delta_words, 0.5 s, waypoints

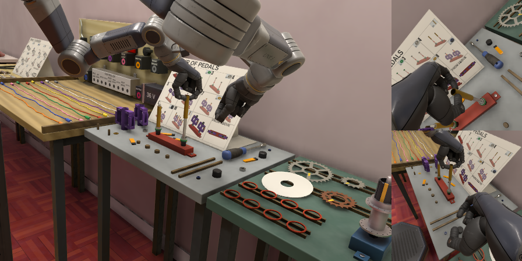R 70 212 775, -47 88 2, 4 0 100, 11, tips 18 29 106, 18 65 108, 7 43 74, -10 40 66, -21 39 60. L -8 221 994, 0 100 5, -80 3 -60, 3, tips 18 -34 106, 19 -58 108, 6 -45 63, -10 -43 56, -22 -42 51. Base. Camera 390, 3 30 95, 100 -9 0

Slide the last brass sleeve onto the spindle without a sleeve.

R right 0 open 1t500500500i499501500m500500499r500500500l500500500 L down 51 close 3t501484491i503516490m500500500r500501500l500500500 B500500500
